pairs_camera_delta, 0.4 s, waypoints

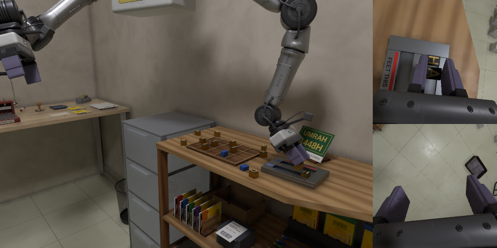R -441 -131 723, 30 95 6, 15 1 -99, 94. L 363 110 841, 50 81 -31, -72 18 -67, 25. Camera 1260, 0 -97 -26

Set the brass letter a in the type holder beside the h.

R: position x=+0 y=+0 z=+0 rotation rx=+0.0 ry=+0.1 rz=+0.0 | L: position x=+1 y=+13 z=+2 rotation rx=-0.1 ry=+0.0 rz=+0.0 grip=-25
